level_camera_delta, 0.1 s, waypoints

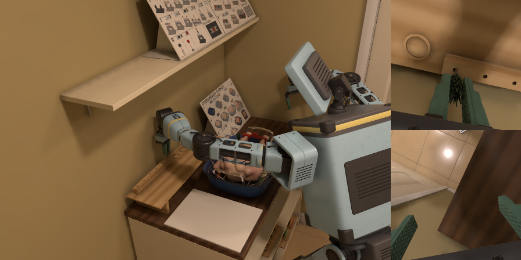R 535 871 1764, 19 96 -22, -98 16 -15, 110. L -210 938 1459, -8 99 6, -48 1 -88, 16. Base. Camera 1097, -3 49 87, 100 7 0

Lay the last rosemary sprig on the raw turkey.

R500500500500499501500 L499478499500501501498 B500500500
